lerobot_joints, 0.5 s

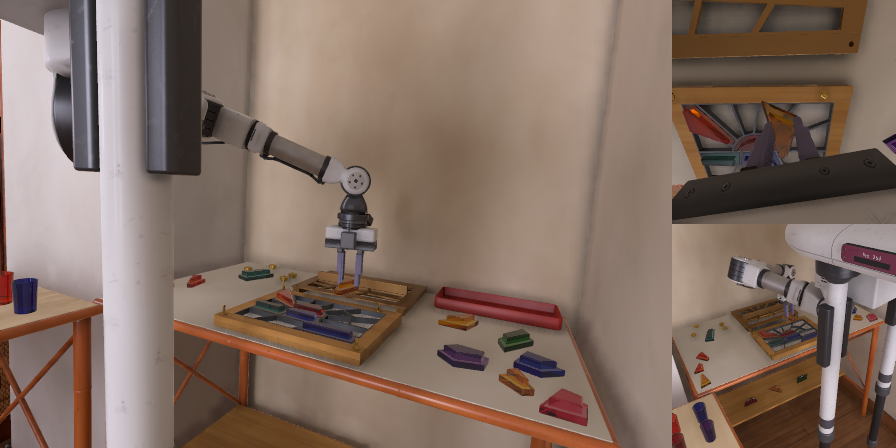R joints -29 104 108 105 81 69 -76, 700 -176 90, 0 0 -100, 5 -100 0, 26. Torso joints 638. Base. Camera -113 -375 297, 96 28 -10, 29 -96 6
{"j1.pos": -28.5, "j2.pos": 103.8, "j3.pos": 107.9, "j4.pos": 105.2, "j5.pos": 80.8, "j6.pos": 69.2, "j7.pos": -75.8, "grip.pos": 24, "t1.pos": 638.3, "forward.pos": 0.0, "left.pos": 0.0, "turn_left.pos": 0.0}

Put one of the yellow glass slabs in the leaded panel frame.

{"j1.pos": -40.7, "j2.pos": 104.8, "j3.pos": 110.2, "j4.pos": 107.4, "j5.pos": 80.8, "j6.pos": 66.7, "j7.pos": -90.4, "grip.pos": 0, "t1.pos": 637.3, "forward.pos": 0.2, "left.pos": 0.0, "turn_left.pos": 0.0}
